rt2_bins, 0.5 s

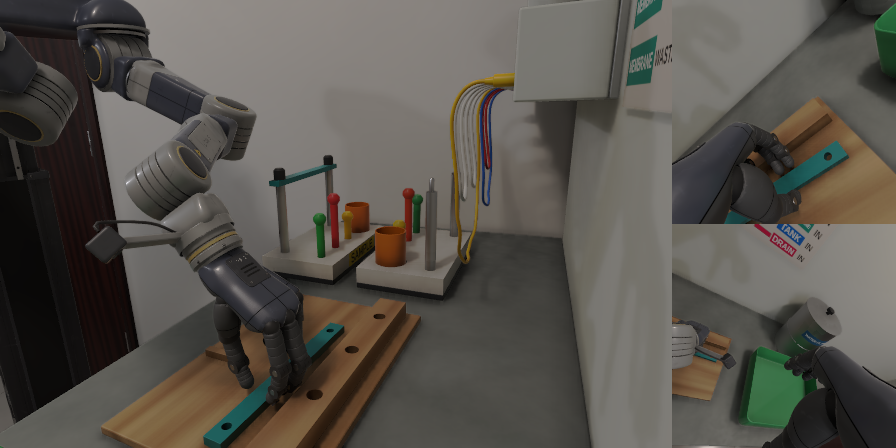R 543 -105 338, 0 0 -100, 100 0 0, 96, tips 15 -12 123, 21 106 124, 4 106 125, -13 107 122, -28 104 102. L 682 84 33, 0 1 -100, -96 -28 0, 26, tips 15 -27 125, 24 -68 125, 6 -67 125, -10 -40 66, -21 -39 59. Base. Camera 1027 -134 312, -69 68 -27, 71 71 -4

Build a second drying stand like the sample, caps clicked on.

0 128 128 128 128 128 128 0 128 128 128 128 128 128 128 128 128 128 128 128 128 128 128 128 128 122 128 128 128 204 128 128 127 128 134 128 128 128 129 128 128 128 128 128 128 128 128 128
